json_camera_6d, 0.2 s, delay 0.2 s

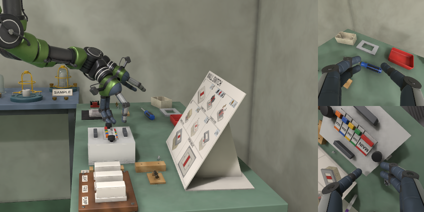R -145 46 1468, 22 97 6, -79 14 59, 41, tips 0 -30 145, 12 30 147, -12 28 147. L -88 -79 1833, 67 47 57, 55 19 -81, 44, tips 0 31 145, 12 -31 146, -12 -30 146. Base. Camera 468, 2 -98 -22
{"right": {"position": [-0.145, 0.046, 1.468], "rotation": [-0.571, 0.177, -0.802, -0.792, 0.140, 0.595], "gripper": 0.041, "thumb": [0.000, -0.030, 0.145], "index": [0.012, 0.030, 0.147], "middle": [-0.012, 0.028, 0.147]}, "left": {"position": [-0.088, -0.079, 1.833], "rotation": [0.491, -0.860, 0.136, 0.554, 0.189, -0.811], "gripper": 0.044, "thumb": [0.000, 0.031, 0.145], "index": [0.012, -0.031, 0.146], "middle": [-0.012, -0.030, 0.146]}, "base": [0.000, 0.000, 0.000]}

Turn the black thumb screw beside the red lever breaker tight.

{"right": {"position": [-0.182, 0.055, 1.418], "rotation": [-0.572, 0.180, -0.801, -0.790, 0.142, 0.596], "gripper": 0.041, "thumb": [0.000, -0.030, 0.145], "index": [0.012, 0.029, 0.147], "middle": [-0.012, 0.029, 0.147]}, "left": {"position": [-0.090, -0.081, 1.831], "rotation": [0.490, -0.861, 0.135, 0.554, 0.188, -0.811], "gripper": 0.044, "thumb": [0.000, 0.031, 0.145], "index": [0.012, -0.032, 0.146], "middle": [-0.012, -0.030, 0.146]}, "base": [0.000, 0.000, 0.000]}
